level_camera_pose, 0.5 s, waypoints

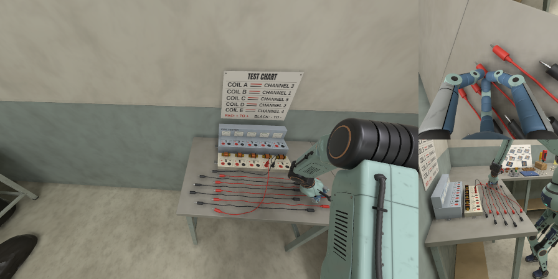R 547 674 344, 67 74 -3, -74 67 3, 5, tips 0 -16 147, 6 0 143, -9 0 143. Base. Camera 691, 0 66 75, 100 0 0
R637668336567574497426567503005t500500500i500500500m500500500 B500500500

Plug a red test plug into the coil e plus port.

R637664336567574497426567503004t500502499i485497489m513499493
